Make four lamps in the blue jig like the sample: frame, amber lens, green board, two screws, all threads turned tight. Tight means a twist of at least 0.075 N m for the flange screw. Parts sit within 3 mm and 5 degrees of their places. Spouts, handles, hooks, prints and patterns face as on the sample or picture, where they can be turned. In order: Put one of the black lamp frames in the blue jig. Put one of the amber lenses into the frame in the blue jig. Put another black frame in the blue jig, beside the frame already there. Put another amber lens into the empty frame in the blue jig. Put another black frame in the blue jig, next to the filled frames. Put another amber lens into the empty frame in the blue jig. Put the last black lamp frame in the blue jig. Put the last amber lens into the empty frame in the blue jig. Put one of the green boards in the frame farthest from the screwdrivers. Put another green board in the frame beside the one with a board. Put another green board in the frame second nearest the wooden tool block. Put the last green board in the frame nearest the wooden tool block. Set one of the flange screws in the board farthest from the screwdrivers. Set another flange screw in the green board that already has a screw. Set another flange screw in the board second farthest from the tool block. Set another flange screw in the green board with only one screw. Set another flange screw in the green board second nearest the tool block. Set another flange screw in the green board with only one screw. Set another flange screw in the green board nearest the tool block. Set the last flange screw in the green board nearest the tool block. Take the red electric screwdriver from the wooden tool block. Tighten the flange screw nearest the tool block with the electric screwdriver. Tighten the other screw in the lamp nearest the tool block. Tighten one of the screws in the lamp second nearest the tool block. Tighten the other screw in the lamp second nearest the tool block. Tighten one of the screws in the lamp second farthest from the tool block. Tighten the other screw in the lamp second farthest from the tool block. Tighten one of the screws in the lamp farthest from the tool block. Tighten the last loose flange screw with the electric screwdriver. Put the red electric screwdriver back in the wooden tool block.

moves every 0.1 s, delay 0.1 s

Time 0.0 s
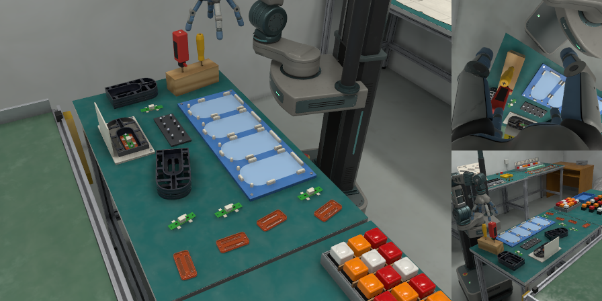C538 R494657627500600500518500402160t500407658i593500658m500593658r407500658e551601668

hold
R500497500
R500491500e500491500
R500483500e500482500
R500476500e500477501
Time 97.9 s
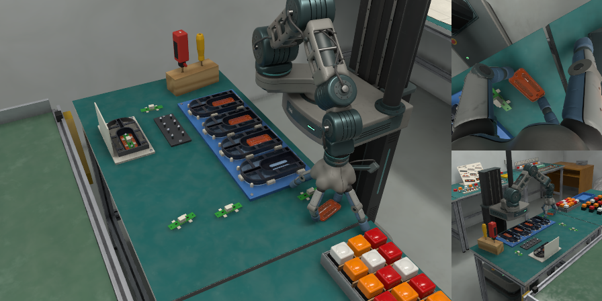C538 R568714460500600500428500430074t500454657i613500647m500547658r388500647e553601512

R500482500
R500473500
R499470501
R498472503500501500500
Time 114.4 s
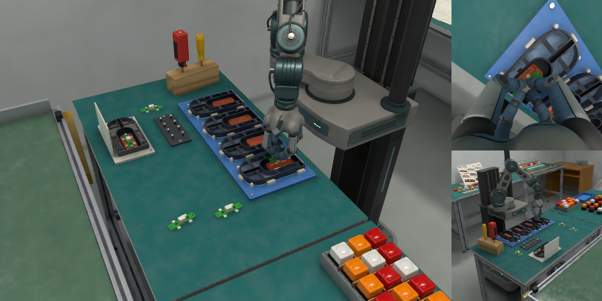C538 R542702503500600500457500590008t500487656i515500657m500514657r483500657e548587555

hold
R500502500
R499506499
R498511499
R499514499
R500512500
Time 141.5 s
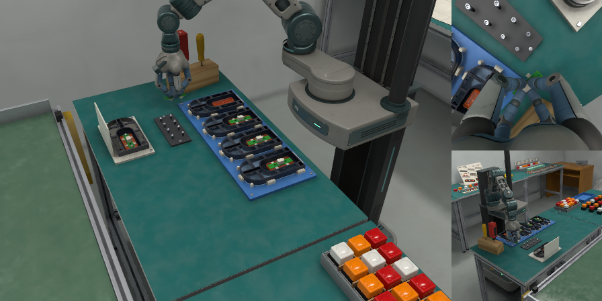C538 R461701586499600500464500593009t500486656i516500656m500514656r484500657e519596592

R552500502500497499500i492499496m500494497r509499496
R552500502500497499500i492499496e539487507
R550500502500497499500i490499495m500492496r511499494
R547499502t500505497i489499494m500491495r512499493
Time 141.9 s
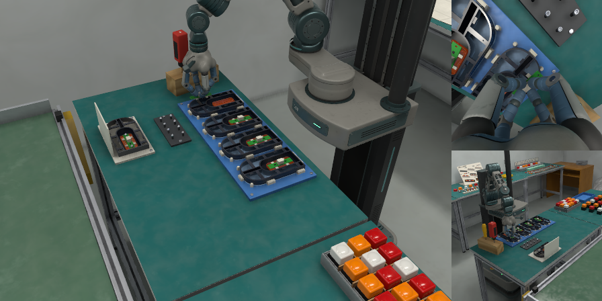C538 R484701587499600500461499592009t500486656i516500656m500514656r484500657e536589594

R540500501499498499500t500504498i490499495m500492496r511499494
R529501501t500503499i492499496m500494497r509499496
R519501501500499499500i492499496r509499496
R510503500i492499496r509499495
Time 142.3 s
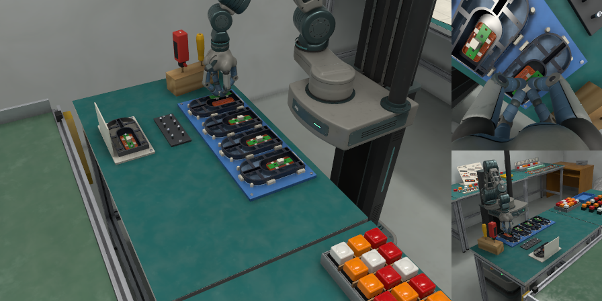C538 R499701588499600500458500591009t500485656i516500656m500514656r484500657e549584596

R503505499i492499496r510499495
R500503500
hold
R500500500i492499496r510499495
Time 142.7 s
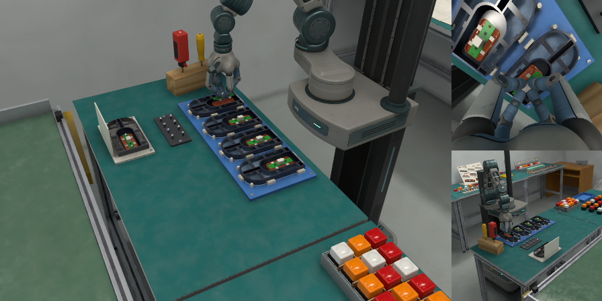C538 R501702587500600500458500591009t500485656i516500656m500514656r484500656e549584596

Ri492499496r510499495
Ri492499496r510499495
Ri492498496m500495497r510498495
Ri492498496r510498495
Ri492498496r510498495
Ri492498495r510498495
Ri491498495r510498495
Ri491498496r510498495
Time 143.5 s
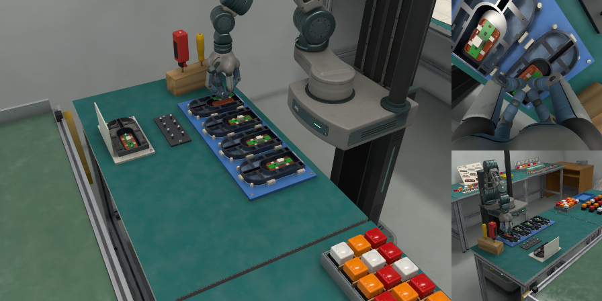C538 R501702587500600500458500591009t500486656i516500656m500514656r484500656e549584596

R500502500i491498496m500495498r510498495
R500505500i491498496r510498495
R500510501i491498496r510498495
R500514501i491498496r510498495
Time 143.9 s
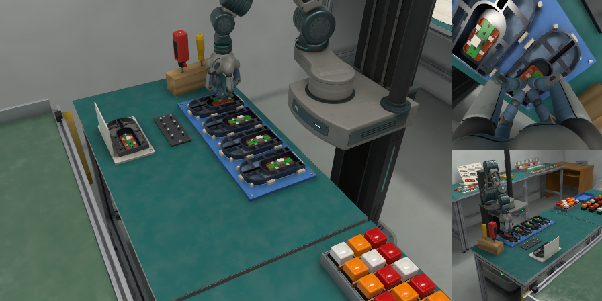C538 R501704587500600500458500591009t500486656i516500656m500514656r484500656e548584596

R500512500i491498496r510498495
R500507500i491498496r510498495
R501503500i491498496r510498495
Rt500504498i491498495m500494497r511498494
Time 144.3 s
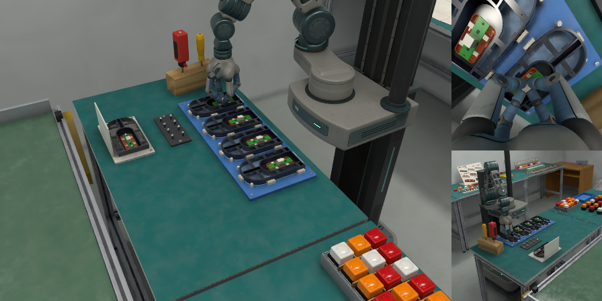C538 R501708588500600500458500591009t500486656i516500656m500514656r484500657e545586595

Ri490498494m500493496r513498493
Rt500505497i488498494m500491496r515498492
Rt500504498i490498496m500493497r511498494
Rt500501499i497499499m500498499r504499498
R500500500t500499500i501500500m500501500r499500500
Rt500497500i503500500m500503500r497500500
hold
R501499500m500502500
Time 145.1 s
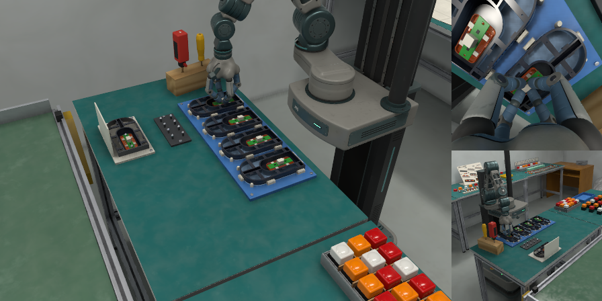C538 R501708588500600500458500591012t500484656i517500655m500515656r482500657e545586595

hold
R500499500t500498500m500502500
Rt500497501i501500501m500503500
Ri501500502m500503501r499500501
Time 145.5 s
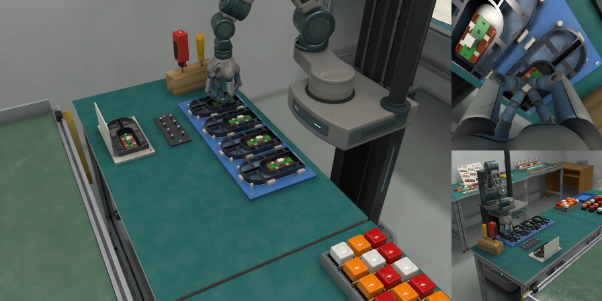C538 R501707588500600500458500591016t500482656i519500655m500517656r481500656e545586595

Ri502500502
R500499500t500498501i501500501m500503501r499500501
R500496500m500503501
R500492500500499500500t500502501i497500500m500499501r503500500
R498486498500498500500t500502499i495500498m500495498r506500498
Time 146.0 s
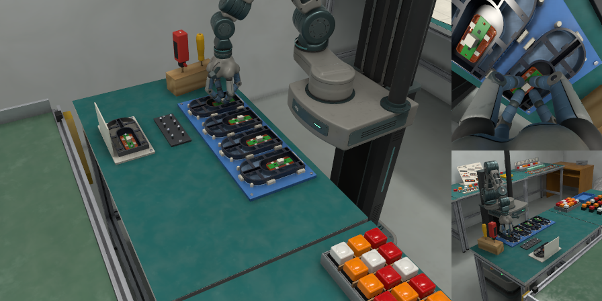C538 R501707588500600500458500591021t500480657i520500657m500520657r480500657e546586595

R495482494500497500500t500507497i489500495m500488495r512500495
R489486485500493500500t500501499i498500499m500498499r502500499
R483494476500488500500t500503499i495500498m500496498r505500498
R476499467500484500500t500498502i504500503m500504503r495500503
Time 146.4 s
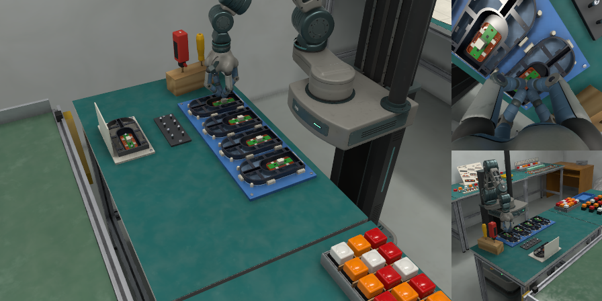C538 R498700585500600500453500588009t500485655i513500654m500513654r488500655e548584595

R471500462500481500500t500499500i500500501m500499500r501500500
R469500458500479500500t500503498i494500497m500494497r507500497
R469500457500478500500t500500501i500500501m500500501r501500500e474511478
R468500457500478500500t500503499i496500498m500497498r504500498
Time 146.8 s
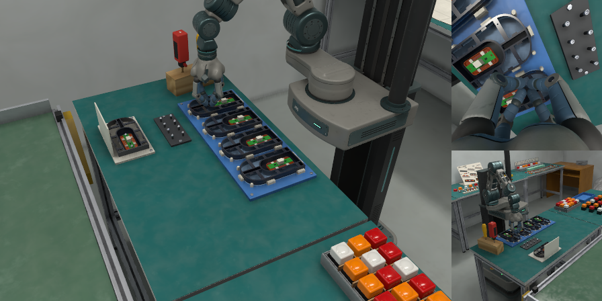C538 R487700569500600500431500572010t500484655i513500655m500513655r488500655e537586587

R469500458500478501500t500505498i492500496m500492496r508500496
R471500460500480501500t500498501i504500502m500504502r495500502
R475500465499483500500i506500503
R481501475499487500500
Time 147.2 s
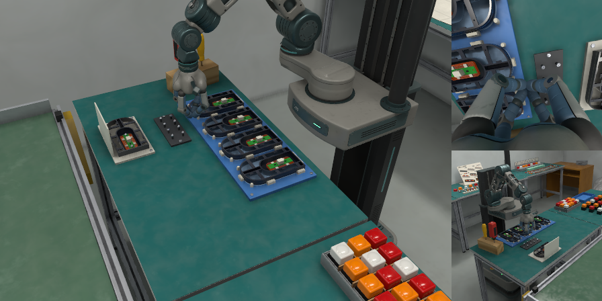C538 R473700551500600500412500547007t500486655i511500655m500512655r489500655e526592577

R487503484500491501500
R494504492
R498505497
hold
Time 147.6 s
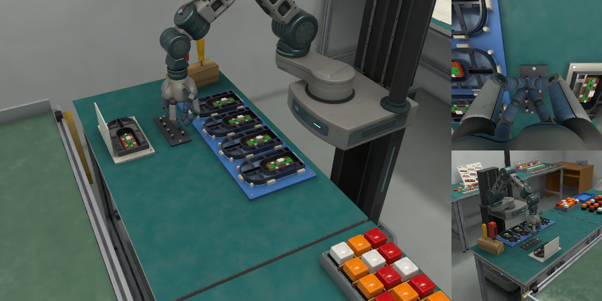C538 R467701543500600500406500534014t500483657i517500657m500517657r484500657e520595571

hold
hold
R500500500
hold
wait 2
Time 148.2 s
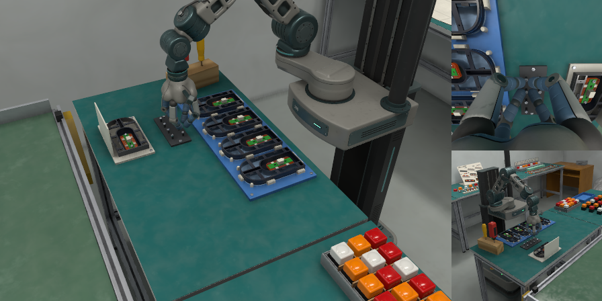C538 R467702543500600500406500534015t500483657i517500657m500517657r484500657e519595571

R500501500
R500504500
R501509500
R501513501500499500500
R501515501
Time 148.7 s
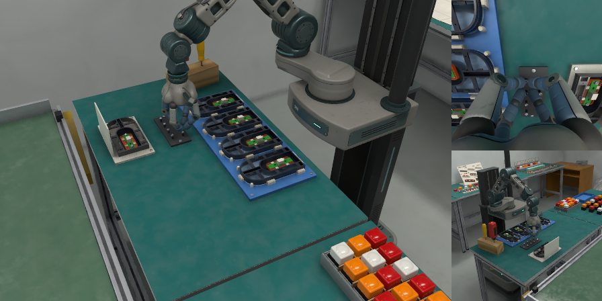C538 R467705543500600500406500534015t500483657i517500657m500517657r484500657e519596571

R500515500
R500510500
R500506500
hold
